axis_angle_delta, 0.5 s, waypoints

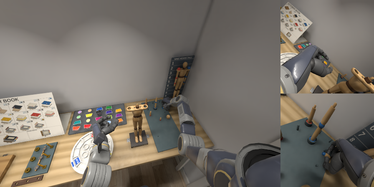R 644 -346 803, 5 4 -100, 99 16 5, 2, tips 18 34 106, 19 57 108, 7 44 68, -10 40 60, -21 40 55. L 428 49 1078, 72 -61 -34, -65 -76 0, 17, tips 15 -24 124, 15 -69 126, 6 -43 75, -10 -40 66, -22 -39 60. Base. Camera 113 -19 1526, 71 -16 -69, -21 -98 0

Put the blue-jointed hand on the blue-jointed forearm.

right position: 0.0 0.1 0.8; rotation: -0.67 0.74 -0.05 0.2; gripper: 0.0; thumb: 0.0 0.1 -0.1; index: 0.0 -0.3 -0.1; middle: 0.0 0.1 -0.3; ring: 0.0 0.1 -0.2; little: 0.0 0.2 -0.3
left position: 0.1 0.0 0.0; gripper: 1.7; thumb: 0.0 0.0 0.0; index: 0.0 0.0 0.0; middle: 0.0 0.0 0.0; ring: 0.0 0.0 0.0; little: 0.0 0.0 0.0
base: 0.0 0.0 0.0
